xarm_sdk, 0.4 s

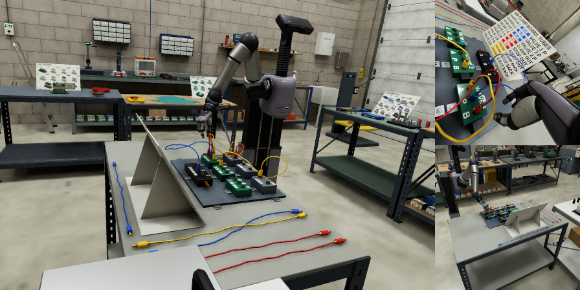R 259 -454 138, 12 9 -99, 61 -79 0, 11, tips 13 23 105, 13 56 105, 5 36 62, -8 34 55. Base. Camera 1590 -775 503, -92 27 -29, 25 96 8
arm.set_servo_cartesian([259.1, -454.0, 137.5, -180.0, -8.6, 37.7])
arm.set_gripper_position(117)
arm.move_thumb(12.6, 22.5, 104.6)
arm.move_index(13.0, 56.2, 105.4)
arm.move_middle(4.9, 36.3, 62.3)
arm.move_ring(-8.2, 34.0, 55.3)
base.move(0.0, 0.0, 0.0)

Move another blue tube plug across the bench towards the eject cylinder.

arm.set_servo_cartesian([256.1, -455.3, 167.3, -179.8, -9.1, 37.7])
arm.move_thumb(12.6, 23.3, 104.4)
arm.move_index(12.9, 56.1, 105.4)
arm.move_middle(4.8, 36.3, 62.4)
arm.move_ring(-8.2, 34.0, 55.4)
